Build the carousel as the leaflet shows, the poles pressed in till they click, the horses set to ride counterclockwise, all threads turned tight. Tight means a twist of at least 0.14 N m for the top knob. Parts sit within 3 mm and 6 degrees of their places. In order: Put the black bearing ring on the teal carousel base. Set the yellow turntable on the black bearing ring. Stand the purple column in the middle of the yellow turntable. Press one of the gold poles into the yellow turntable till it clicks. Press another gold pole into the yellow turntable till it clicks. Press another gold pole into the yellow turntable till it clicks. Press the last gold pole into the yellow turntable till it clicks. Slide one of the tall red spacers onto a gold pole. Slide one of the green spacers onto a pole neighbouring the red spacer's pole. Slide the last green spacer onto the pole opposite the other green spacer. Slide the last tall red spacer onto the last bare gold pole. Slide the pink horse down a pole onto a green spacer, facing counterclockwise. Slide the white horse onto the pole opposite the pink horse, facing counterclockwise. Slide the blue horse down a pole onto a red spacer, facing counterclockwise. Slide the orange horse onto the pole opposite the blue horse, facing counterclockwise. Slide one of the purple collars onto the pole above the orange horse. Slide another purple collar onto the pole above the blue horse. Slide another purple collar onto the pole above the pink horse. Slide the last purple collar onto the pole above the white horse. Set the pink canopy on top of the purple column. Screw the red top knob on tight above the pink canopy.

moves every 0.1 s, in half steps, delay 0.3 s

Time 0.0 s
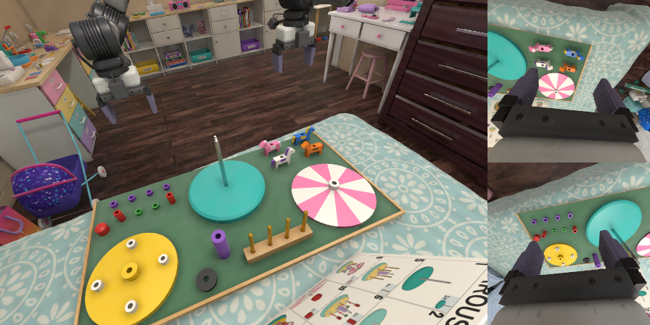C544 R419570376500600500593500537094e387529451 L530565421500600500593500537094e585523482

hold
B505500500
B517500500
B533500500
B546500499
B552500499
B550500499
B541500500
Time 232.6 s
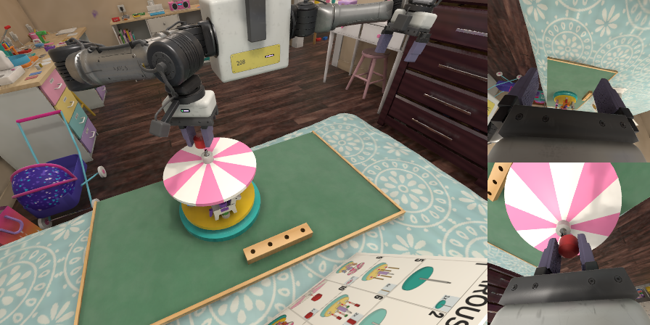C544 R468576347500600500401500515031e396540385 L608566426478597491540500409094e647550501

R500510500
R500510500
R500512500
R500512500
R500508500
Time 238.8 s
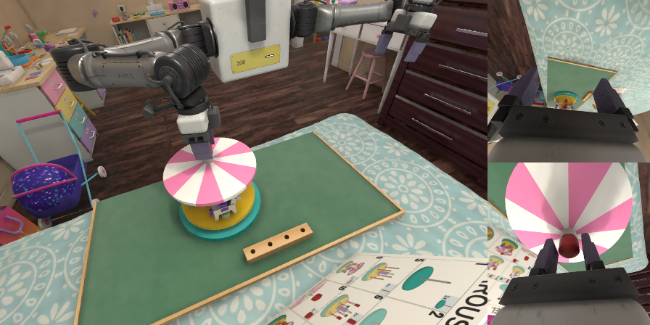C544 R469580346501600500487500599042e396540384 L607566427478597491540500409094e647550501

R500500500500392500500e500500500
R500502500500392500500
R500500500500392500500
R500500500500392500500
R500500500500392500500e500500500
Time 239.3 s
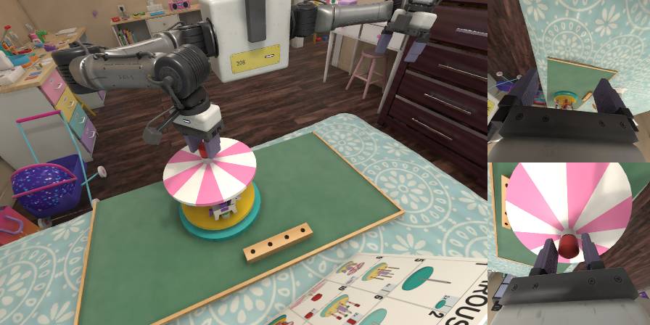C544 R469580346500600500405500531042e397540384 L607566427478597491540500409094e647550501

R500500500500392500500
R500500500500400500500
R500500500500438500500
R500500500500478500500
hold
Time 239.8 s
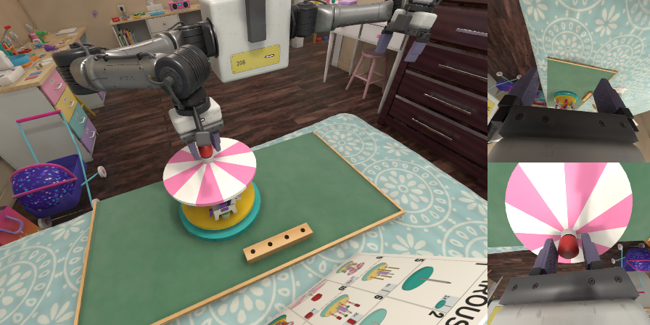C544 R469580346500600500423500436042e397542384 L607566427478597491540500409094e647550501

R500500500500500500477
hold
hold
hold
hold
hold
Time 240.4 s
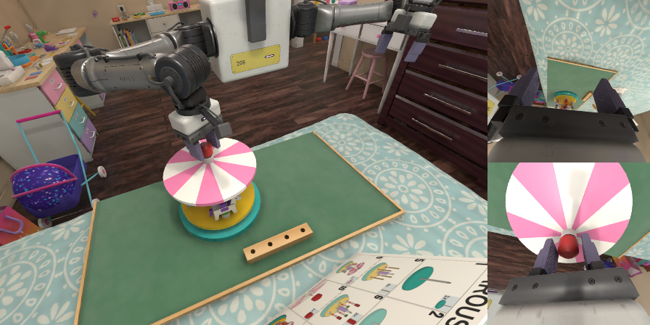C544 R469580346500600500436500423040e397542384 L607566427478597491540500409094e647550501

R500500500500508500500
R500500500500546500500
R500500500500586500500e498494501
R500500500500604500500
R500500500500608500500
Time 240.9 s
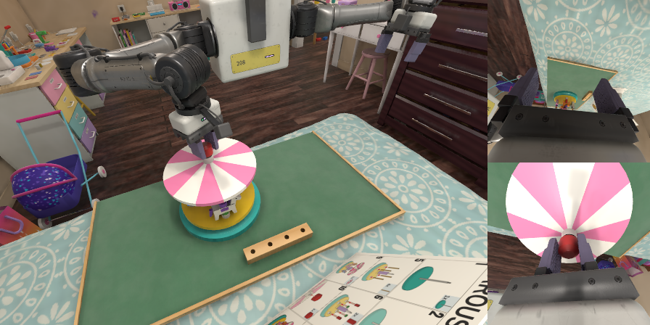C544 R469580346500600500431500427031e397542384 L607566427478597491540500409094e647550501

R500500500500608500500e500492502
R500500500500608500500
R500500500500608500500
R500500500500608500500
R500500500500608500500e500490502
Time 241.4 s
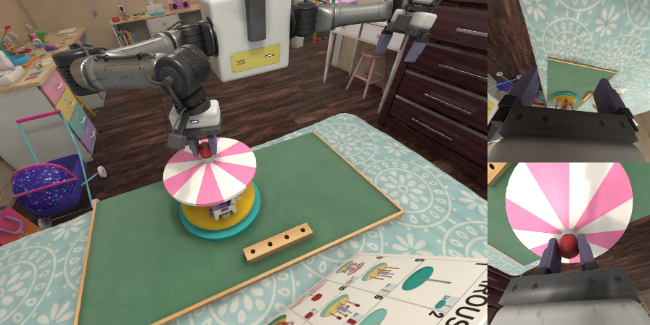C544 R469580346500600500401500516031e397540384 L608566427478597491540500409094e647550501

R500500500500608500500
R500500500500608500500
R500500500500608500500
R500500500500610500500e498496501
R500500500500608500500
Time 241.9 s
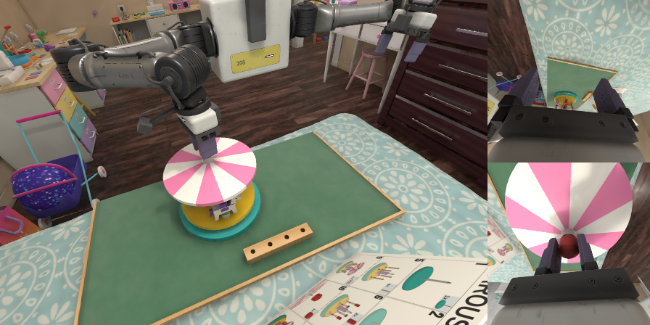C544 R469580346500600500453500588031e397539384 L607566427478597491540500409094e647550501

R500500500500608500500
R500500500500608500500e500492502
R500500500500608500500
R500500500500608500500
R500500500500608500500e500496500
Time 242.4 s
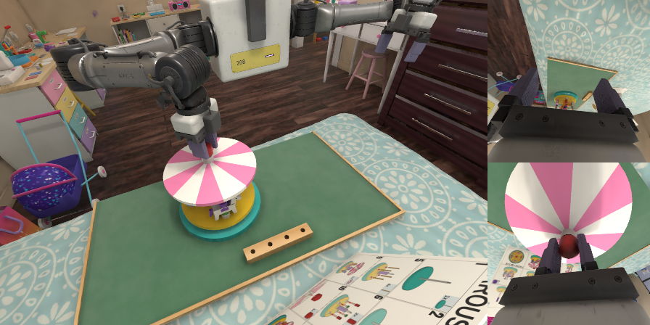C544 R469580346500600500559500581031e397538385 L607566427478597491540500409094e647550501

R500500500500608500500
R500500500500608500500e500490502
R500500500500608500500
R498500500500610500500
R498500500500608500500
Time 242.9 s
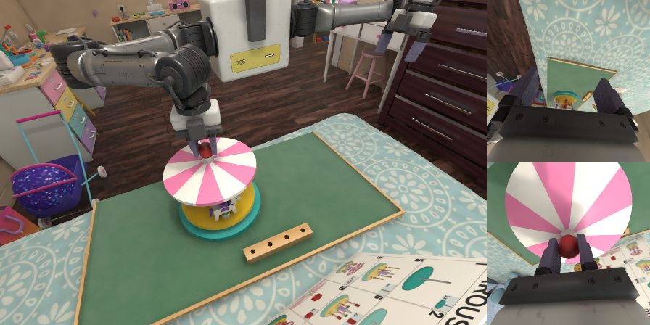C544 R469581346500600500600500493031e397537385 L607566426478597491540500409094e647550501

R500500500500608500500e502492500
R500500500500608500500
R498500500500608500500
R498500500500602500500e500492502
R498500500500564500500
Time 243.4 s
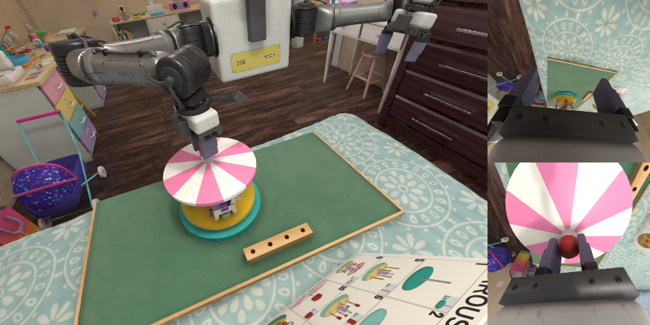C544 R469581346500600500546500411031e397536385 L608566427478597491540500409094e647550501

hold
hold
hold
R500500500500500500512
hold
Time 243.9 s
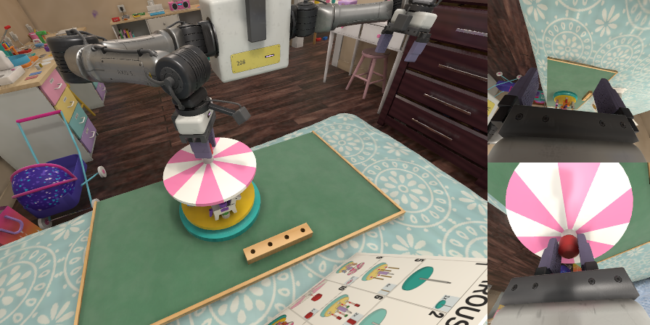C544 R469581346500600500489500401031e397535385 L608566427478597491540500409094e647550501

hold
hold
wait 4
R500500500500476500500
R500500500500432500500
R500500500500402500500
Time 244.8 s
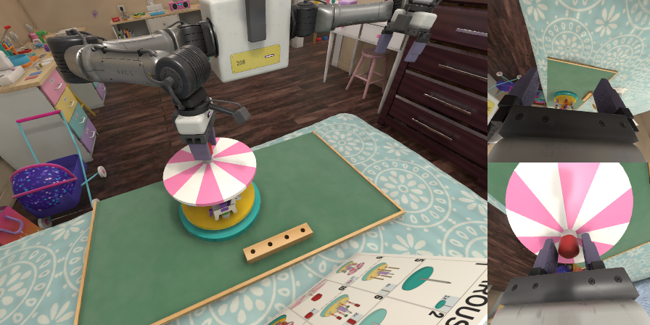C544 R469581346500600500489500401043e397535385 L607566427478597491540500409094e647550501

R500500500500394500500e500502500
R500500500500392500500
R500500500500392500500
R500500500500392500500e498506500
R500500500500392500500
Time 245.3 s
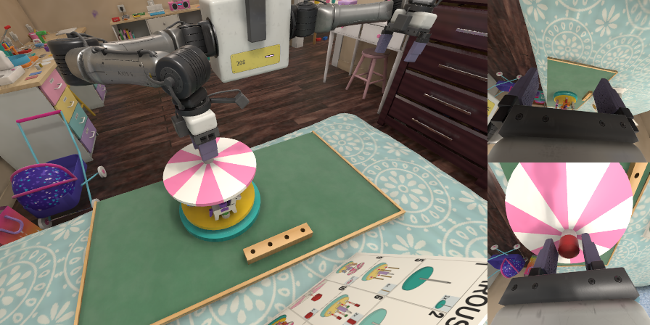C544 R469580346500600500567500425043e397536385 L607566427478597491540500409094e647550501

R500500500500392500500
R500502500500392500500e500502500
R500500500500392500500
R500498500500392500500
R500500500500392500500e500502500
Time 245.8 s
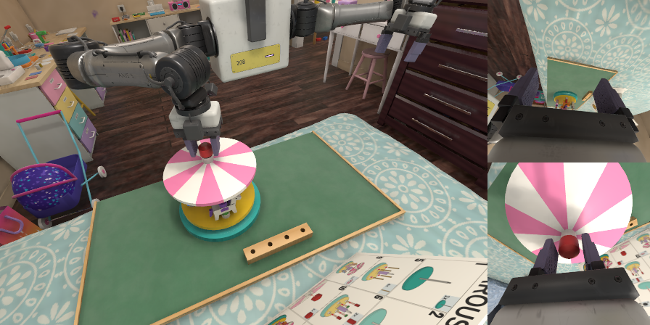C544 R469581346500600500600500507043e397538385 L607566427478597491540500409094e647550501

R500500498498392500500
R500500500498392500500
R500500500500392502500
R500500500500392502500e502498499
R500500500500392500500
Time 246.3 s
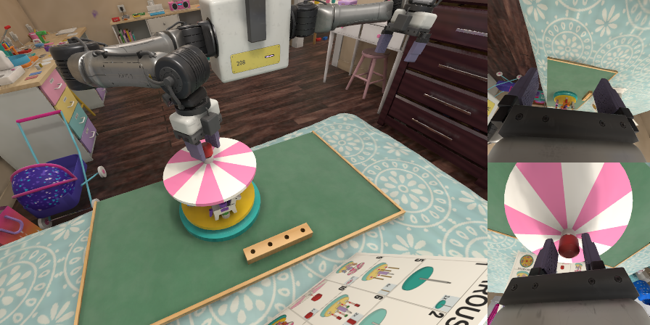C544 R469581346501600499537500593043e396539385 L607566427478597491540500409094e647550501

R500500500500392500500
R500502500500392500500
R500500500500392500500e500502500
R500500500500392500500
R500500500500392500500
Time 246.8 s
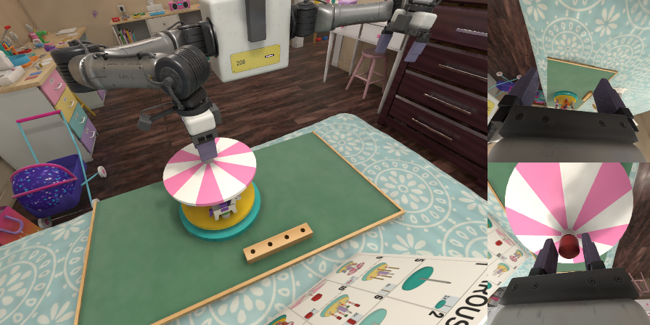C544 R469581346500600500448500586043e397540384 L607566426478597491540500409094e647550501

R500500500500392500500e500500500
R500500500500392500500
R500498500500394500500
R500500500500392500500
R500500500500392500500e500500500
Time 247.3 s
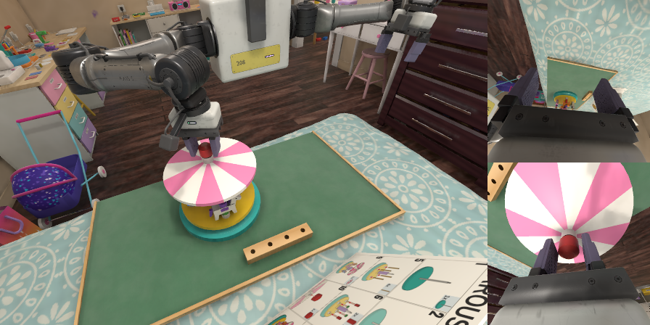C544 R469581346500600501400500491043e397541384 L607566427478597491540500409094e647550501

R500502500500416500500
R500500500500460500500
hold
hold
R500500500500500500477
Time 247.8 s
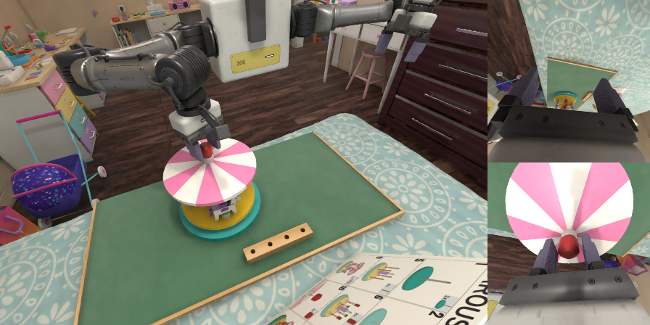C544 R469581346500600501436501423043e397542384 L607566427478597491540500409094e647550501

hold
hold
hold
hold
hold
R498500500500524500500
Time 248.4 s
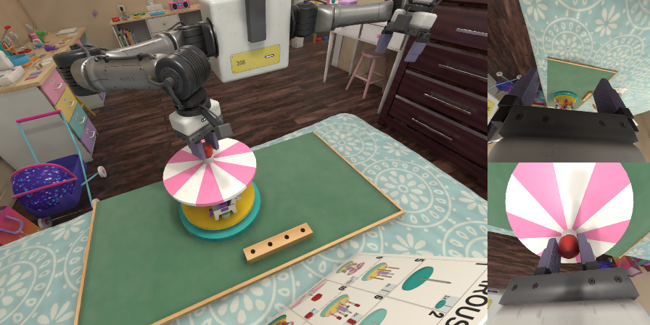C544 R469581346500600501436501423031e397542384 L607566427478597491540500409094e647550501

R498500500500568500500
R500500500500598500500
R500500500500606500500e498496501
R500500500500608500500
R500500500500608500500e500490502
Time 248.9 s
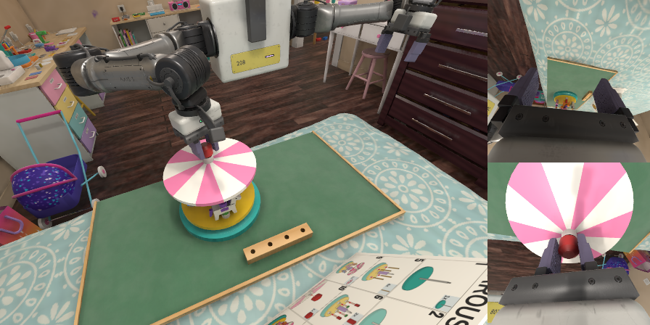C544 R469581346500600501415501448031e397542384 L608566427478597491540500409094e647550501

R500500500500608500500
R500500500500608500500
R500500500500608500500
R500500500500608500500e500494500
R500500500500610500500
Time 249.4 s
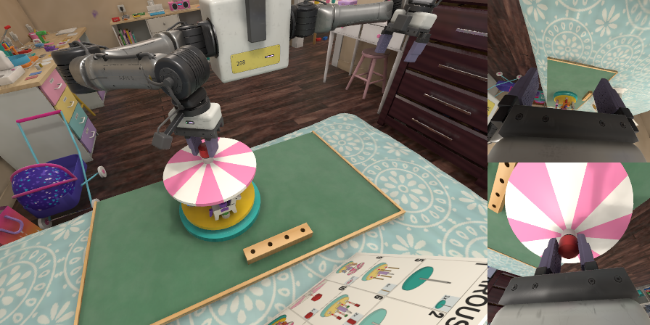C544 R469581346501600500407500536031e397541384 L607566427478597491540500409094e647551501

R500500500500608500500
R500500500500608500500e502494500
R500500500500608500500
R500500500500608500500
R500500500500608500500e502490500
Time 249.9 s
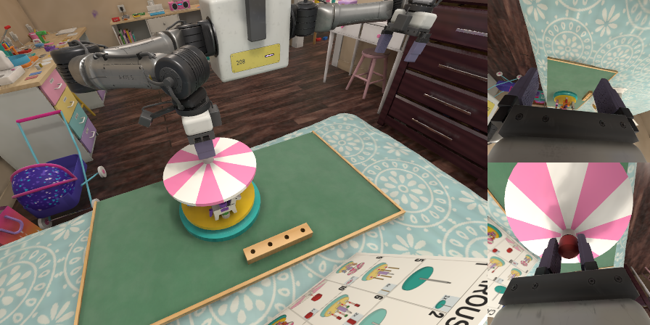C544 R469581346500600500492500600031e396539384 L607566427478597491540500409094e647550501

R500500500500608500500
R500500498500608500500
R500500498500608500500
R500500498500608500500e500496500
R500500500500608500500
